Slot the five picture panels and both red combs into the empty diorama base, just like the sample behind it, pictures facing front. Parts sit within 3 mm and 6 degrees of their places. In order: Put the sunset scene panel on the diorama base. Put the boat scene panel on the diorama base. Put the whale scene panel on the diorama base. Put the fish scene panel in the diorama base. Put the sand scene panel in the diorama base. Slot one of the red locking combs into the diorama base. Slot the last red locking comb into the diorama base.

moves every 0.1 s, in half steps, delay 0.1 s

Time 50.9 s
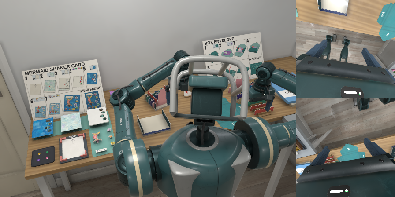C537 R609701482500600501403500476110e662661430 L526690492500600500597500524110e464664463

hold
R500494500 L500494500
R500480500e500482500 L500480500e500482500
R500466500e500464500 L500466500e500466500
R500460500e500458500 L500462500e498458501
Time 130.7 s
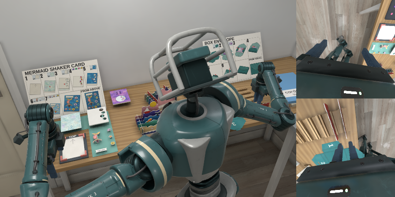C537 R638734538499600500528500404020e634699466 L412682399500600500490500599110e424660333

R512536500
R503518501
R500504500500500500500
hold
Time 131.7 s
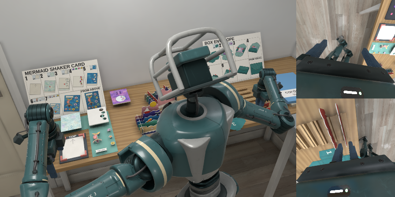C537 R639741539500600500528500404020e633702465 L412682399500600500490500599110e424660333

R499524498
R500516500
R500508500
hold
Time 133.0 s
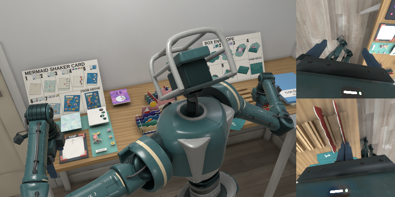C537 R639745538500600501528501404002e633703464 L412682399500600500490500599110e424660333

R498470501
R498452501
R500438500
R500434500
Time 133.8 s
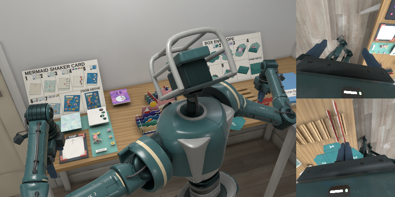C537 R639727539500600501528501404002e635697468 L412682399500600500490500599110e424660333

hold
hold
R498488501
R491476501
R466468501500492500500
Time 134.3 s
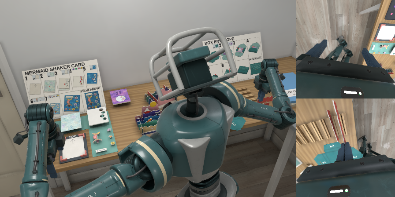C537 R638725539500600501528501404002e635696468 L412682399500600500490500599110e424660333

R437466502500482500500
R411472506500474500500
R396482505500470500500
R392486505500466500500
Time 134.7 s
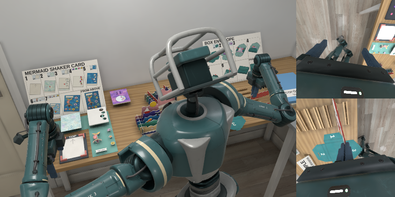C537 R623718539501600501542501409002e636695473 L412682399500600500490500599110e424660333

R389486505498464501500
R389486505498462501500e498478552
R390486506499460503500e495476559
R389486505499458503500
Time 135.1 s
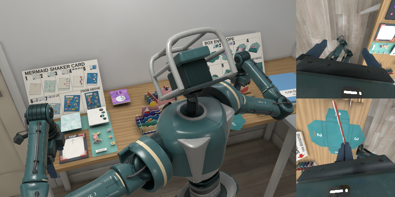C537 R599715540501600501565500424002e635691484 L412682399500600500490500599110e424660333

R388486503499456503500
R389488500500456500500
R390488497500456500500
R388488494499454503500e460468586
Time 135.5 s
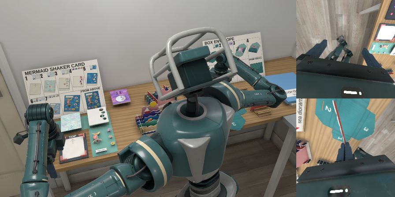C537 R575713540501600501586499450002e630684501 L412682399500600500490500599110e424660333

R388488491499454503500e453462586
R387488485501456502500e449450583
R390488478499458503500
R391488471499458503500
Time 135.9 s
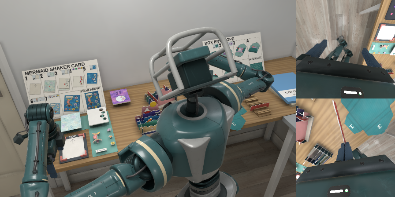C537 R551710537501600501598499481002e619673519 L412682399500600500490500599110e424660333

R394490465501460502500
R397494454501462502500e421412555
R400496445498464501500
R403500441499468503500
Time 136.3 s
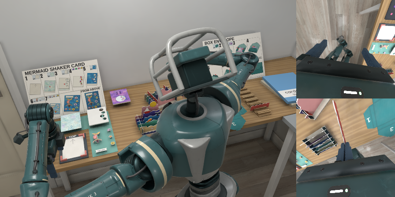C537 R529708527501600501599499511002e600654532 L412681399500600500490500599110e424660333

R409514444499472503500e397424526
R432548459499480503500e411442515
R458580476499490503500e426466508
R481594491e447486508
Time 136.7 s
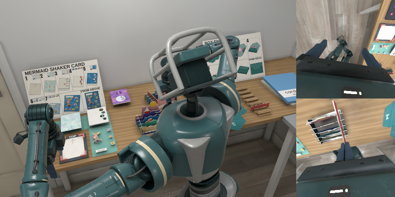C537 R513715517501600500596499529002e580641536 L411682399500600500490500599110e424660333

R493588500e455490506
R499564503501500502500e468496505
R499538503
R498518501
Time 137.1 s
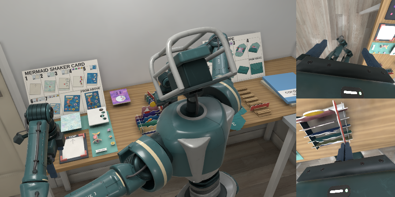C537 R511732516500600500596500530002e573640537 L412682399500600500490500599110e424660333

hold
R500500500
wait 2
R500502500
R498504501
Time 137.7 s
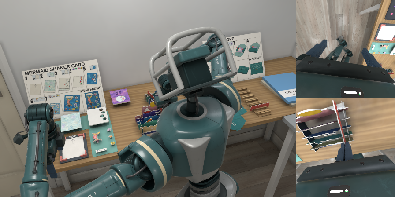C537 R511733516500600500596500530002e572641537 L412682399500600500490500599110e424660333

R498506501
R498506501498500501500
R499506498
R499508498e492496498
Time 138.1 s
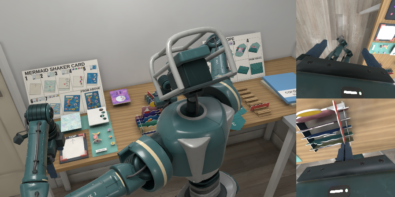C537 R511734516500600499596501529002e572641538 L412682399500600500490500599110e424660333

R500510500e486490496
R500510500e486490496
R500510500e487492498
R500510500e491500501
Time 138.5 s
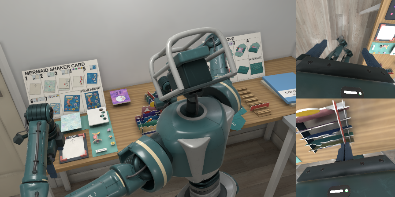C537 R511736516500600499596501529002e569639537 L412682399500600500490500599110e424660333

R500510500
R500512500
R501512502
R500510500
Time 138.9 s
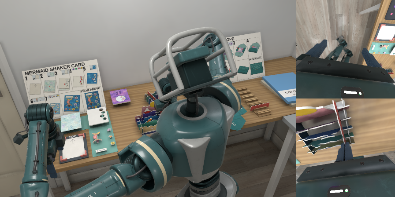C537 R511739516500600499596501529002e568640538 L412682399500600500490500599110e424660333

R500508500
hold
hold
R500500500
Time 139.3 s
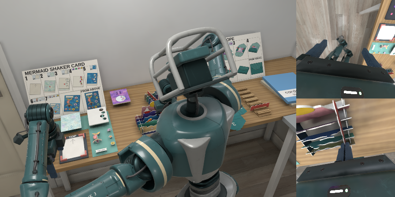C537 R511740516500600499596501529002e568641538 L412682399500600500490500599110e424660333

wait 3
R500500500500500500510
R500500500500500500507
hold
hold
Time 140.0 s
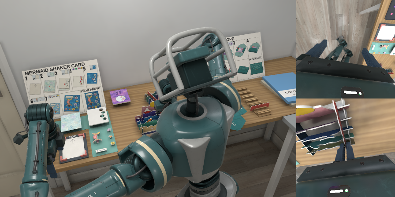C537 R511740516500600499596501529007e568641538 L412682399500600500490500599110e424660333

R500496500
R500486500
R500470500
R500444500
R503422501
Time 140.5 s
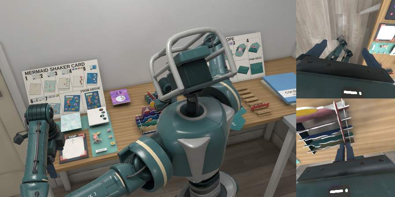C537 R511735516500600499596501529007e571638536 L412682399500600500490500599110e424660333

R506406503
R522412515500506500513
R552442537499516498500
R578476554499524498500
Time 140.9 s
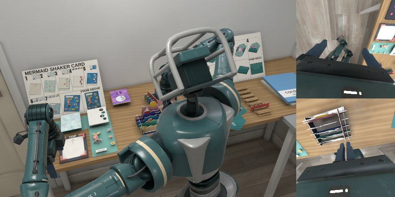C537 R514716519499600500596501526012e586635532 L411682399500600500490500599110e424660333

R589498561499530498500e614584482
R589508557499532498500
R588512548501532497500
R585514538501532497500
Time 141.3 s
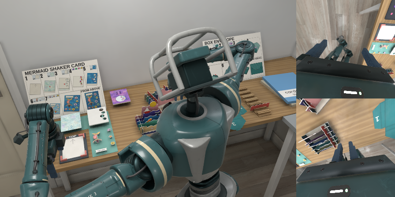C537 R532715531499600499600501505020e610659526 L412682399500600500490500599110e424660333

R589514534501536497500e553676448
R599516530501540497500e541640432
R608516527500542496500e545590423
R611514523500544496500e545550423
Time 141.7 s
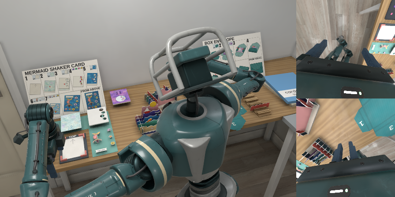C537 R552718538498600500598502478020e620690513 L412682399500600500490500599110e424660333

R611512519500544496500e545524423
R610512517501546497500e543506424
R610512514501546497500e536510426
R609510513501544497500e523520433
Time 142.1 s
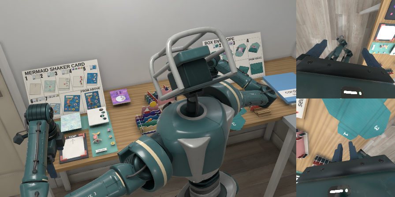C537 R575720542498600500585501447020e629695496 L412682399500600500490500599110e424660333

R608510511501542497500e514522441
R610512510501542497500e511514447
R609512508501542497500e511506452
R609512508501540497500e511500459
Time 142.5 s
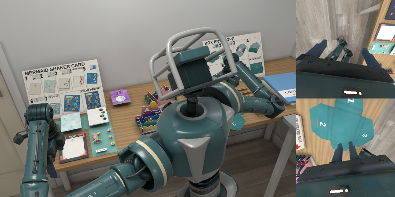C537 R598722545499600500564501423020e632698484 L412682399500600500490500599110e424660333

R609512508501538497500
R607512509499536498500
R605520508499532498500
R602534508501530497500
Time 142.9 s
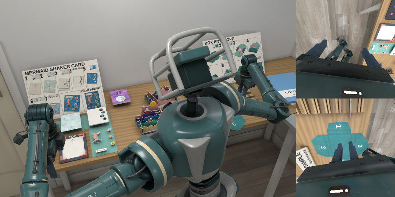C537 R621725547499600500541501409020e633698478 L412682399500600500490500599110e424660333

R580550506501522497500
R553560504501514497500
R527552503
R512536500
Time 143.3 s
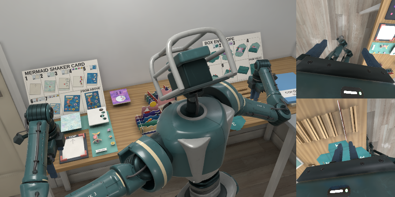C537 R636736548499600500528500404020e633700475 L412682399500600500490500599110e424660333

R502518499
R502506499
hold
hold
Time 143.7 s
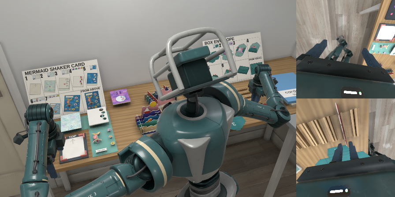C537 R636739548500600500528501404020e633701475 L412682399500600500490500599110e424660333

hold
R500506500
R500512500499500498500
R502522499
R503528501
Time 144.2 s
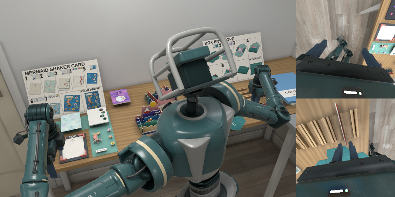C537 R636742548501600500528500404020e633701475 L412682399500600500490500599110e424660333

R500524500502500499500
R498516501
R500508500
hold
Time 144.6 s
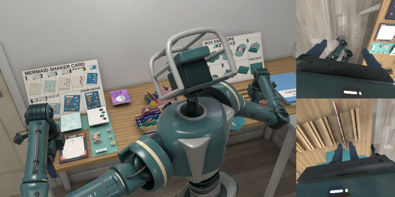C537 R636746548501600501528500404020e632703474 L412682399500600500490500599110e424660333

hold
R500500500500500500480
hold
hold
hold
